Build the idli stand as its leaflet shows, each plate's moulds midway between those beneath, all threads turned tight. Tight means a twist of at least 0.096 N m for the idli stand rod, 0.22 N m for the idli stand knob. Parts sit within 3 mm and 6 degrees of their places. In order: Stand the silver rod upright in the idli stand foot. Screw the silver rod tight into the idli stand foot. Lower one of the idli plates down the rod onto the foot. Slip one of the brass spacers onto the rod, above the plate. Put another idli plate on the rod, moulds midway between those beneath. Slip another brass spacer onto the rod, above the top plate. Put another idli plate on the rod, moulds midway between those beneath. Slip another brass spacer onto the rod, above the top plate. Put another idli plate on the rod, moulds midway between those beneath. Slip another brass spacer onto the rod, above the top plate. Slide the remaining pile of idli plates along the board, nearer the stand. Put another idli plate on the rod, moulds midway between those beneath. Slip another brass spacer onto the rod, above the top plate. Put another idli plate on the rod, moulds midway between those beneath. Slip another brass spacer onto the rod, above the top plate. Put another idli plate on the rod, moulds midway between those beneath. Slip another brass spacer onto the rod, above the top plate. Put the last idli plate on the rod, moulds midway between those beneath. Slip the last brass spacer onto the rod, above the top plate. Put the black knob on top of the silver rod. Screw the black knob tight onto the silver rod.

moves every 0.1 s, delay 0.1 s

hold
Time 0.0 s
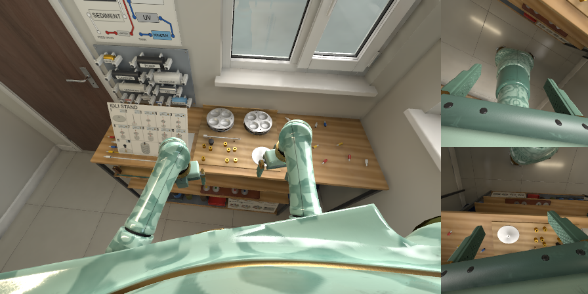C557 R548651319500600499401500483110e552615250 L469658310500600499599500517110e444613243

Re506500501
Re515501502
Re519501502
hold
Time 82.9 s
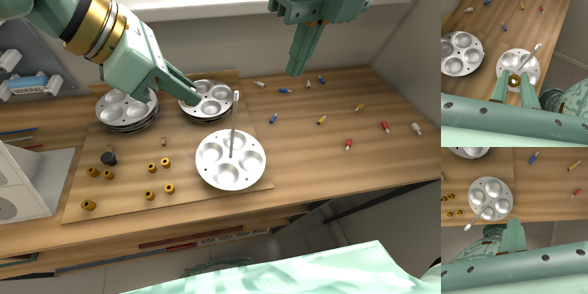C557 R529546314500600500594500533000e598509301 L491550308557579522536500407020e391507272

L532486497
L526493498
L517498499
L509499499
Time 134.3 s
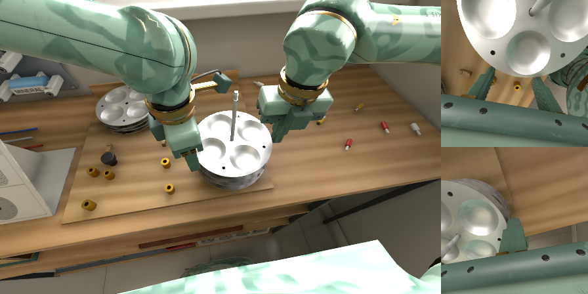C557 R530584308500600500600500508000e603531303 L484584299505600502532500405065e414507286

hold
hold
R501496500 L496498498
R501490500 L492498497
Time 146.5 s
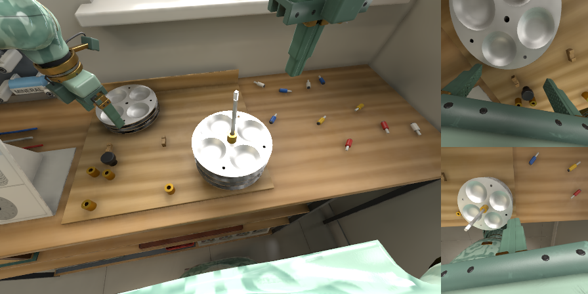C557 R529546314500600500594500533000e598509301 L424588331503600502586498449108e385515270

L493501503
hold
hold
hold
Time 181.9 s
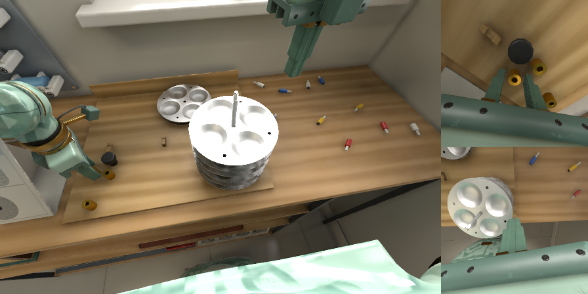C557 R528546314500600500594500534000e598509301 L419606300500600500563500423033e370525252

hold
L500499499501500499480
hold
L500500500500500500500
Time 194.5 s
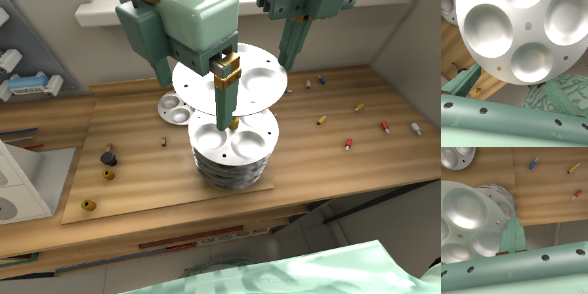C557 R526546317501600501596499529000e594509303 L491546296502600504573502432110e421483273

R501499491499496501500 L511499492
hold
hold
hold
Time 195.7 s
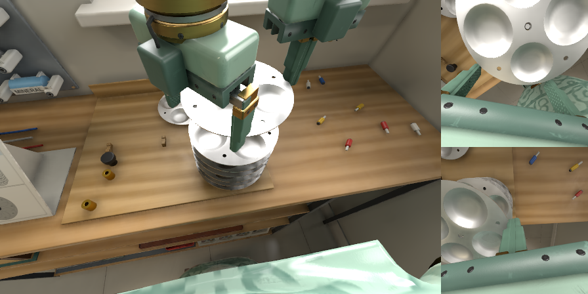C557 R528550314501600501594499533000e598512302 L494550292502600503576501435110e423484274

hold
hold
R496504497 L504502501
R496508497 L504506501
R497508497 L504507501
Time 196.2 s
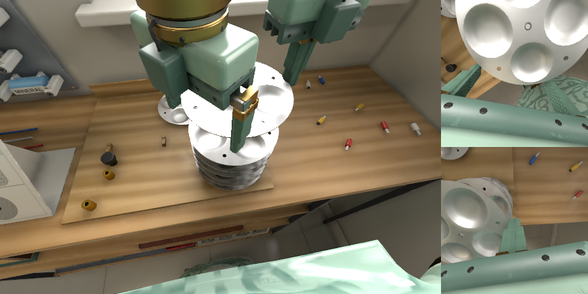C557 R528551314501600501594499533000e598513302 L494551292502600503576501435110e423485275

R497507497 L505506501
R496504497 L505503501
hold
hold
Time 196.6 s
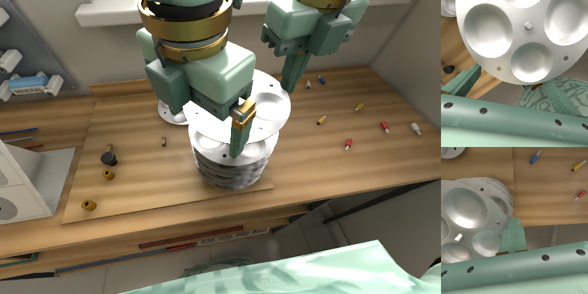C557 R528554314501600501594499533000e598515303 L494554292502600503576501435110e423486276

R496507498499499501500 L505506501501500498500
R496516499499497501500 L506515500501499498500
R496522500499496501500 L506521501501499498500
R496523500499497502500 L506522501501499498500
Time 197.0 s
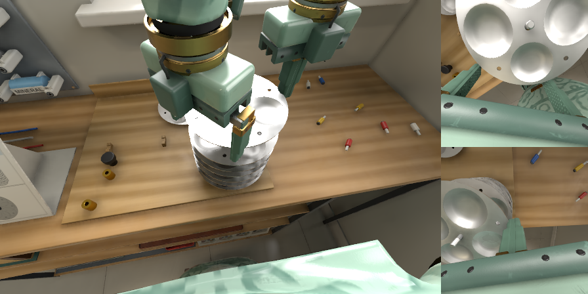C557 R528558315501600501594499535000e598517303 L494558291502600503577501436110e424487277

R496517498499498502500 L505516500
R497508497 L504507500
R500503499500499501500 L501502499
R503501500 L498500499
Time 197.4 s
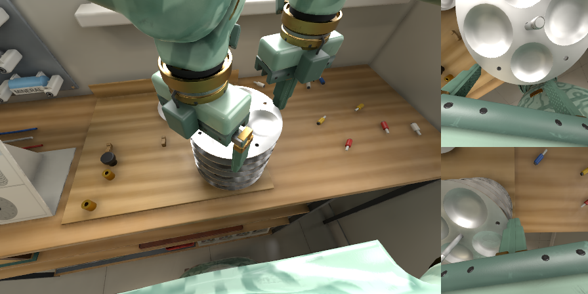C557 R528565315501600500593499537000e599521304 L495565291502600503579500438110e424490280

L498500499501501499500
hold
hold
hold
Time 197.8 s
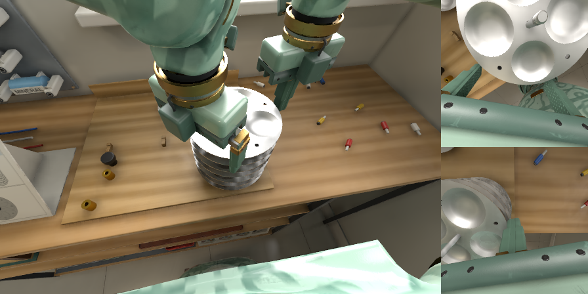C557 R529566315500600500593500538000e600521304 L494566291503600504578500438109e423490279

R501495500 L497499496
R502489500 L493499492
R501480499500501500500 L486499488500502500500
R501473499 L480502486500505499489
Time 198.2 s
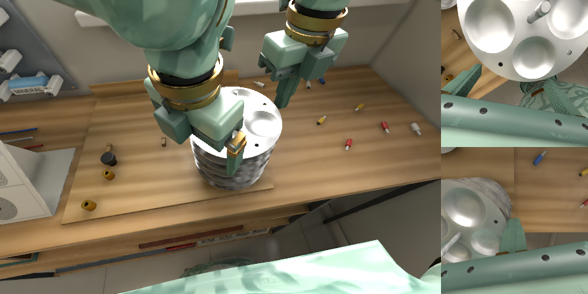C557 R529564315500600500592500538000e600520303 L492565289503600504578500437109e422490278

R499468498500502500500 L472507487501509498500
R497467497500503500500 L466512490501513498488
R497473497 L461515493501516498500
R498483499500502499500 L460516495501517498489
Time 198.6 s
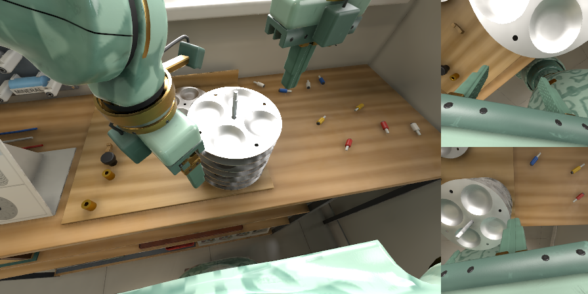C557 R529550315500600500594500535000e598513302 L481568284507600505569499428085e407494276

R499491499 L460517495501517498500
L459518495501517498489
L459518500501517498500
L459517505501517498489
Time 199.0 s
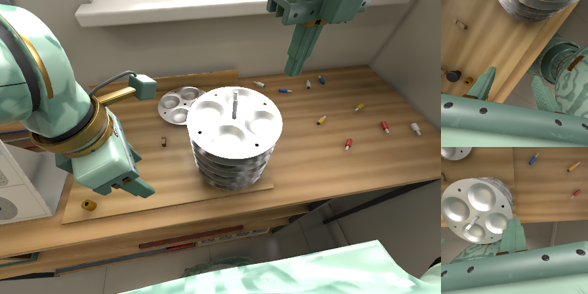C557 R528546314500600500594500533000e597510301 L463576282512599505548498412063e386508267

L458518504501518498500
L459518499501517498490
L460519494501515498500
L462520491501514499494
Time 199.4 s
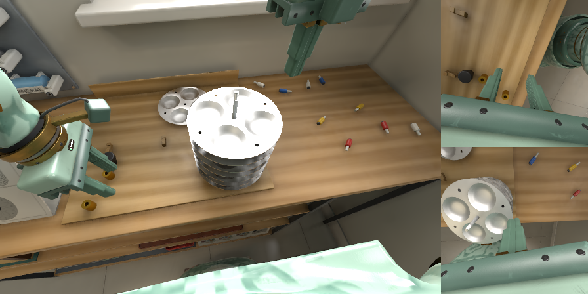C557 R528546314500600500594500533000e597510301 L445584284518598502523498403042e370524251

L466520489502513499500
L471519488501510499500
L478514492500507500500
L485509496500505500500
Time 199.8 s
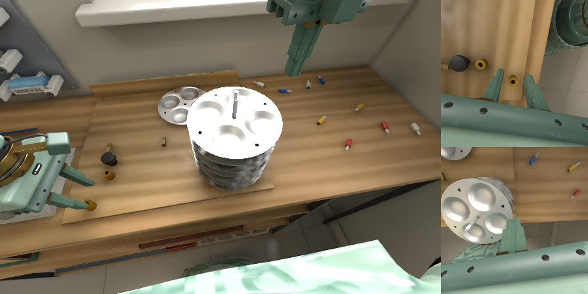C557 R528546314500600500594500533000e597510301 L429593279521598501504500400036e363534232

L493505499
L498502500500500500497
L500499500
hold
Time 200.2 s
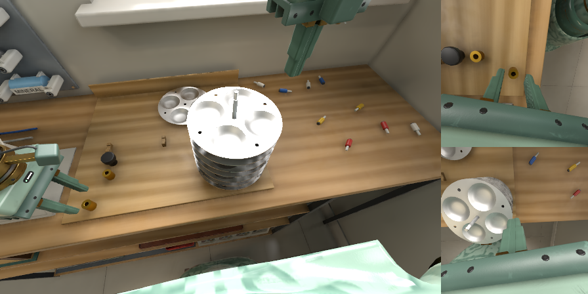C557 R528546314500600500594500533000e597510301 L425596278521598500499500400033e362535228

hold
hold
L500509500
L500518500
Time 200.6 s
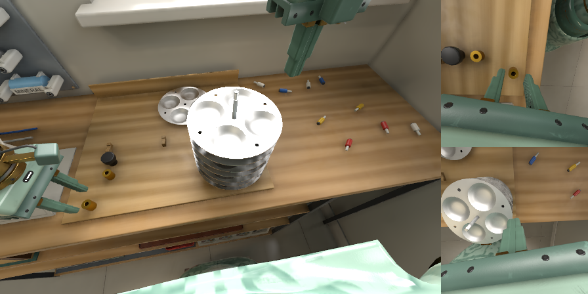C557 R528546314500600500594500533000e597510301 L425596278521598500499500400033e362535228

L500521500
L500519500
L500514499
L500508499
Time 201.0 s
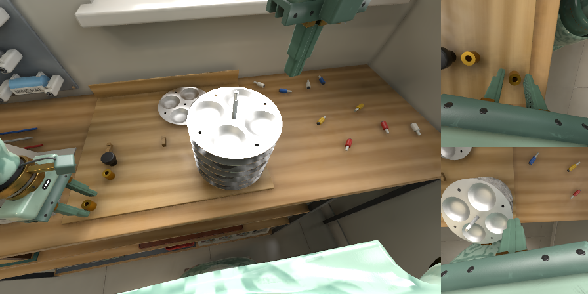C557 R528546314500600500594500533000e597510301 L425605278521598499499499400033e363537229

hold
hold
L500499500501500500479
hold
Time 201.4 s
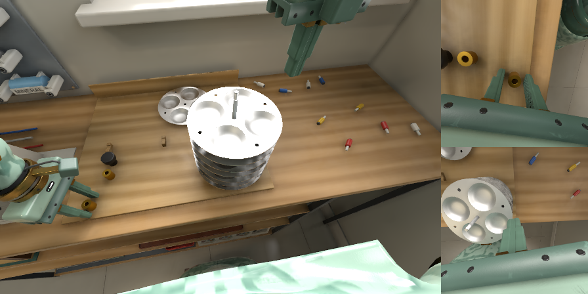C557 R528546314500600500594500533000e597510301 L425606278521598500499500400033e363538229

hold
hold
R501499500
R504498501 L501493500
R507498502 L502485500500500500490
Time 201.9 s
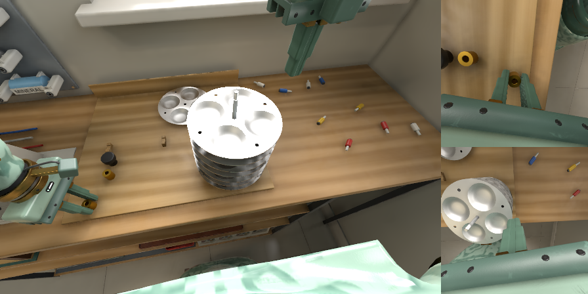C557 R529546315500600500594500533000e597510301 L425606278521598500499500400020e363538229

R511497504 L508476502500499501500
R515495505 L516470505
R517495505 L525467508499498500500e506482529
R516496505 L532466511499497499500
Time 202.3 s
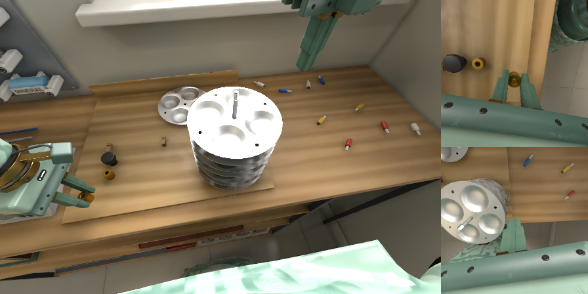C557 R534544317500600500594500533000e601509299 L430595280520598501501501400020e363535232

R513496505 L537467513500497500500
R509497503 L539469514500496500500
R505498501 L539469514500496499500
L540468513500496499500
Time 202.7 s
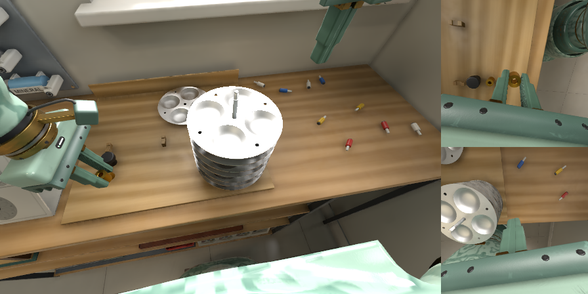C557 R539543318500600500594500533000e605509296 L446580286520598501507500400020e370524250

L539469513501496499500
L539469514501497499500
R500500499500500501500 L539468514500497499500
L539468513500496500500
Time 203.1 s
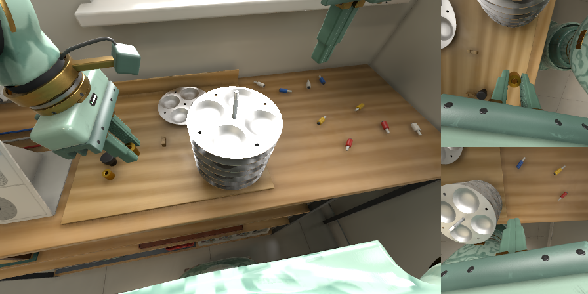C557 R539543318500600500594500533000e605509296 L464567292520598502512500401020e382512265

L540469513500495500500
L540469514501494499500e539471514
L539469514501492499500
L539470514501491499500
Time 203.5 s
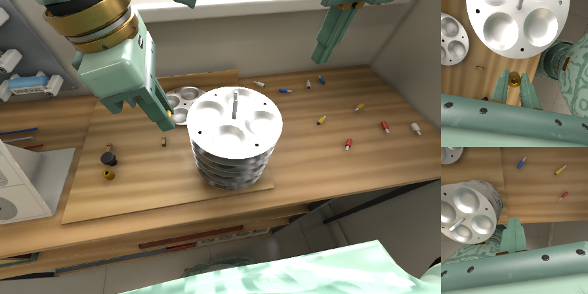C557 R539543318500600500594500533000e605509296 L481553298520598504520500402020e399499274

L539473514501491499500
L538476514501493499500
L535482512500495500500
L529488510500497500500
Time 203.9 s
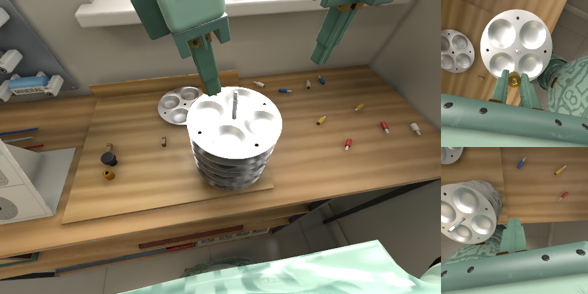C557 R539543319500600500594500533000e605509296 L498542304519598506532500405020e417490277

L521492508
L513496505
L506498502501500499500
L502499501
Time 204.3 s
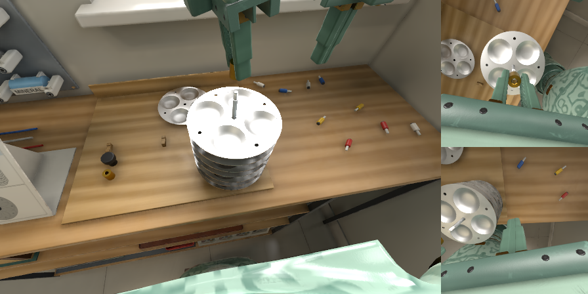C557 R539543319500600500594500533000e605509296 L507539307519598507533500406020e428488279

hold
hold
hold
L499510498
L499519497
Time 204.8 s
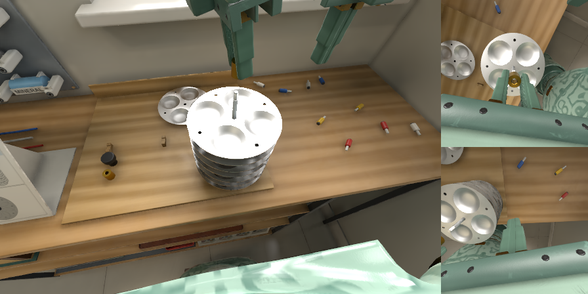C557 R539543319500600500594500533000e605509296 L507539307520598507533500406020e428488279

L499516498
L500508499
L500505499
L500505498
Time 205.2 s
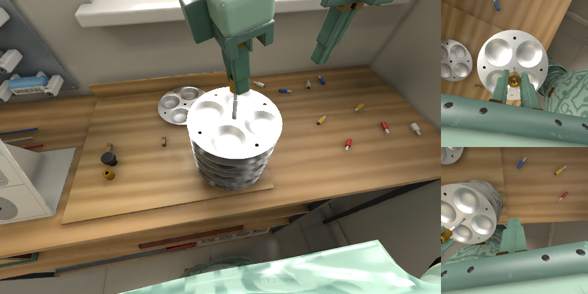C557 R539543318500600500594500533000e605509296 L507546307520598507533500406020e427491281

L500504499
hold
hold
hold
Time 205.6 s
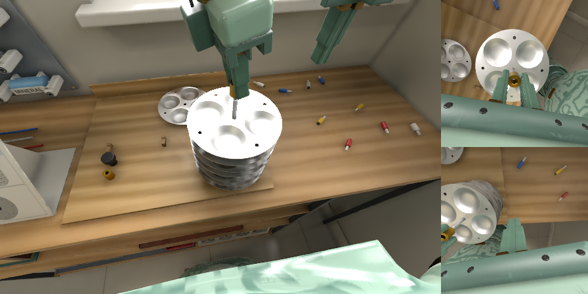C557 R539543319500600500594500533000e605509296 L507547307520598507533500406020e427492281

L500502499
L500506499
L499508500
L499507500
L500504499
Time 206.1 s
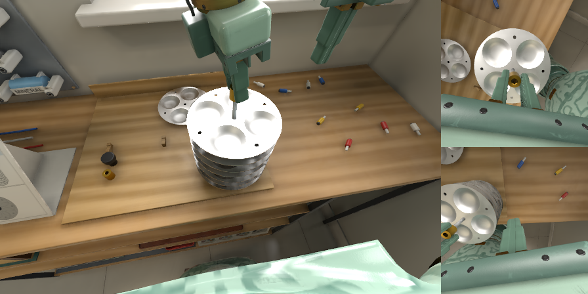C557 R539543319500600500594500533000e605509296 L507550307520598507533500406020e427493282

hold
hold
L501501499
L502501498
L500501499
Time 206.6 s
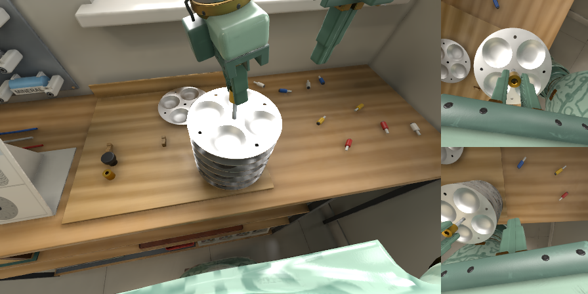C557 R539543319500600500594500533000e605510296 L507550307520598507533500406020e427493282

L498501500
L499499501
L501499501
L500499498
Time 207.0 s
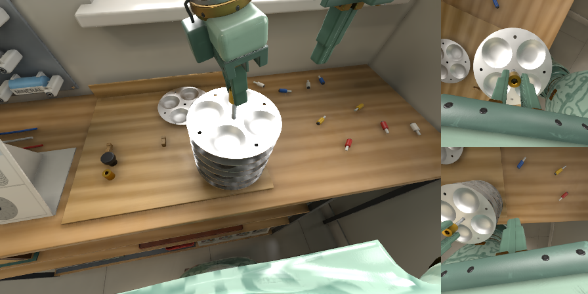C557 R539543319500600500594500533000e605509296 L507551307520598507533500406020e426493282

L499499496
L500500498
L500501499
L500501499
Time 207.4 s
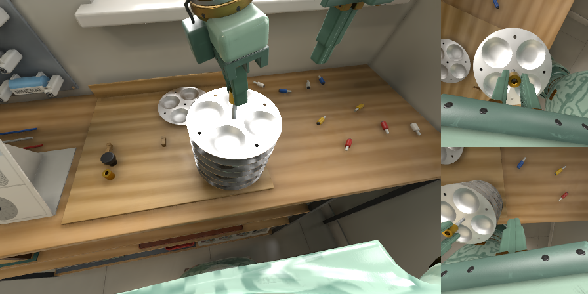C557 R539543318500600500594500533000e605509296 L507551306520598507533500406020e426493282

hold
hold
hold
L500507499e501500500
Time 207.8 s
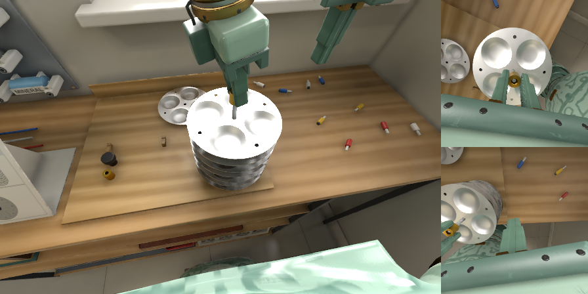C557 R539543319500600500594500533000e605509296 L507551306520598507533500406020e427494283

L500515499
L500520500
L500521499
L500516499
